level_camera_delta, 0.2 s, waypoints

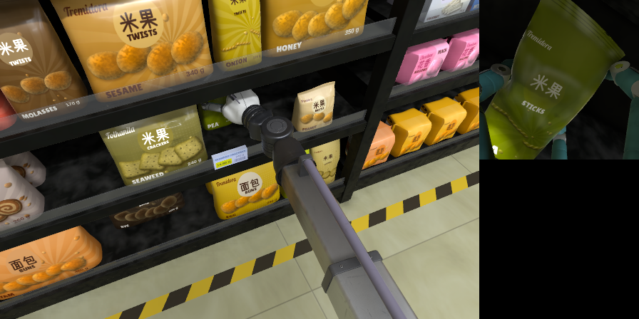R -82 482 683, -56 2 83, 83 0 56, 92, tips 0 -57 147, 46 27 147, -45 27 146. Camera 1004, -4 75 66, 100 6 0

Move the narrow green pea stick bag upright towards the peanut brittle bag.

R500498499500500500477t500507500i487493499m512493499
